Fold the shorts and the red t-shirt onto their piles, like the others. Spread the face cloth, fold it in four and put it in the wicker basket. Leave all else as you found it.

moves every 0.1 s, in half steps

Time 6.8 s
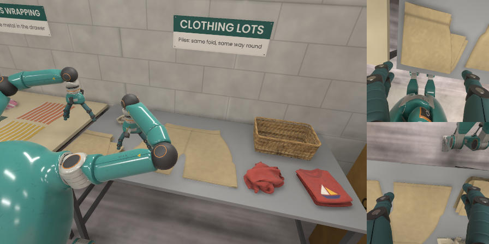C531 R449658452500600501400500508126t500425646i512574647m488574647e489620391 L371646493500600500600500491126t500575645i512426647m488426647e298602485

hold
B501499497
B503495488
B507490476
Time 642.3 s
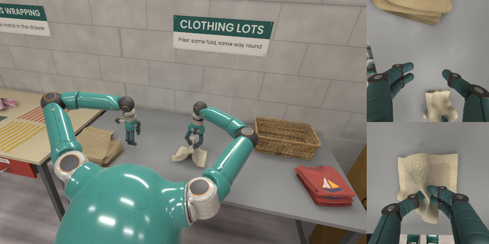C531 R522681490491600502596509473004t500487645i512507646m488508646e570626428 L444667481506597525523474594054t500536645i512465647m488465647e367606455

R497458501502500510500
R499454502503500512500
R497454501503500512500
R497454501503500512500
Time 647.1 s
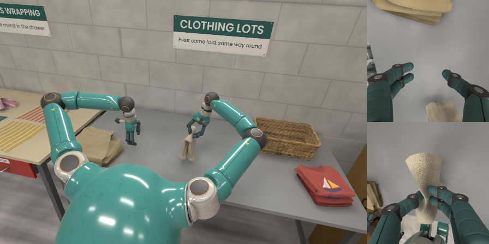C531 R521665491466594508590535475003t500486646i512506646m488507646e576622422 L444667481506597525523474594054t500536645i512465647m488465647e367606455

R518538495506500516500e536536475
R523534493504500515500e534530474
R527532493504500515500
R533532491502500514500
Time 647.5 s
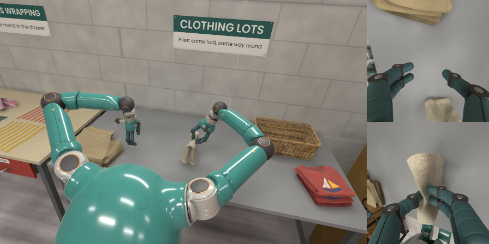C531 R526673490456589512586546476003t500486646i512506645m488506645e583629417 L444667481506597525523474594054t500536645i512465647m488465647e367606455

R535528490503500512500
R535528490503502512500
R535528492502500510500
R535528492502500505500
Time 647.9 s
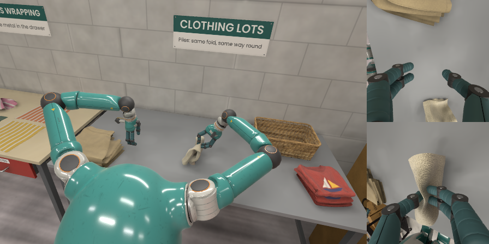C531 R534679488449585513582553477003t500486646i512505645m488506645e588634410 L444667481506597525523474594054t500536645i512465647m488465647e367606455

R535528492501500503500
R533526491500500504500
R535526492
R535526492501500503500
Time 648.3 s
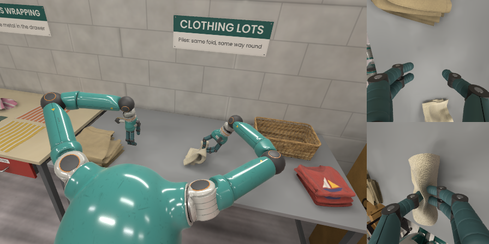C531 R541685486447584514581555477003t500485646i512505645m488506645e591637406 L444667481506597525523474594054t500536645i512465647m488465647e367606455

R535526492501500503500
R535526492501500503500
R535524492
R535524492
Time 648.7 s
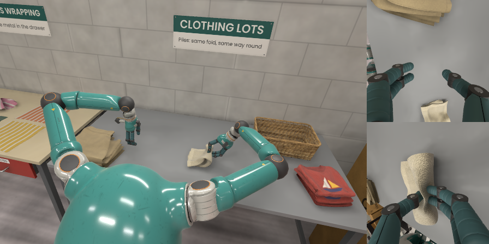C531 R549690484446583515580556478003t500485646i512505645m488506645e594639402 L444667481506597525523474594054t500536645i512465647m488465647e367606455

R535522490
R535522490
R532520493
R527518495e502498495
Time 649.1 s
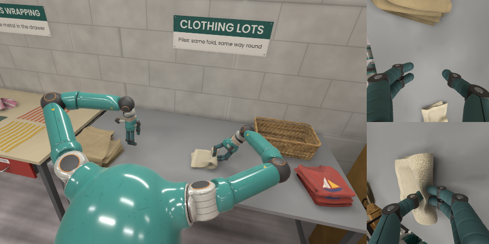C531 R556695482446583515580556478003t500485646i512505645m488506645e595641400 L444667481506597525523474594054t500536645i512465647m488465647e367606455

R520512496
R515506496
R508504497
hold
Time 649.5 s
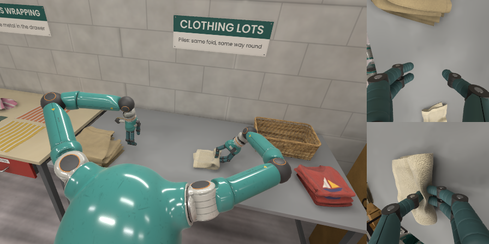C531 R559696481446583515580556478003t500485646i512505645m488506645e595640399 L444667481506597525523474594054t500536645i512465647m488465647e367606455

hold
R493488501499500497500
R485474504500502496500
R480460506499502493500
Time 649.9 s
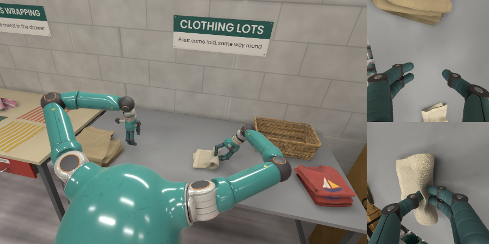C531 R557692482448584515581554477003t500485646i512505645m488506645e595639399 L444667481506597525523474594054t500536645i512465647m488465647e367606455

R477452507497502492500
R478448510496502489500
R484446510496502489500
R490446508498504490500
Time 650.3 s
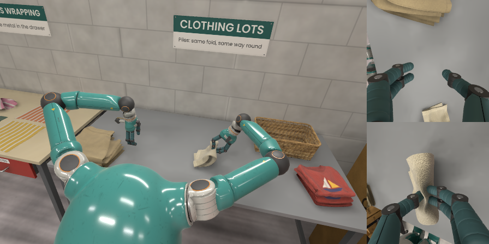C531 R553681484455588513584547474003t500486646i512506645m488506645e593634402 L444667481506597525523474594054t500536645i512465647m488465647e367606455

R495448506498506490500
R503448508497508492500
R509446509498510495500
R518446508499510493500
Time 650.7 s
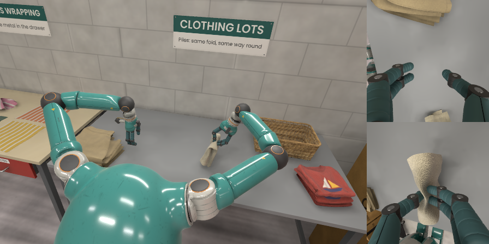C531 R554669485461591515585541468003t500486646i512506646m488507646e591629404 L444667481506597525523474594054t500536645i512465647m488465647e367606455

R523448508499512493500
R526448510499512493500
R529450509499512493500
R531452505500512496500
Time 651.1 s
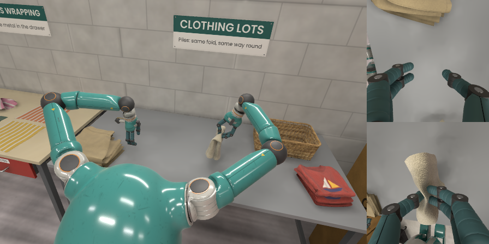C531 R560658487467593517584537460003t500486646i512506646m488507646e590624406 L444667481506597525523474594054t500536645i512465647m488465647e367606455

R531452503500512496500
R533454504499510493500
R531458503499510493500e490476502
R532460502501512494500e494476495
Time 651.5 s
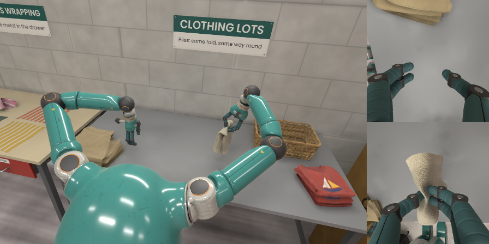C531 R567648488473594519582533453003t500486646i512506646m488507646e588620407 L444667481506597525523474594054t500536645i512465647m488465647e367606455

R536460499502512495500
R538460498500510496500
R539462500500510496500
R541464501501510494500
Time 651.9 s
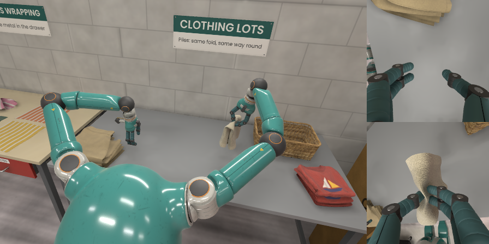C531 R576640488478595522579531447003t500486646i512506646m488507646e586616407 L444667481506597525523474594054t500536645i512465647m488465647e367606455

R545466498501510494500
R547466497502510496500
R546468497502510496500
R541472497500510496500
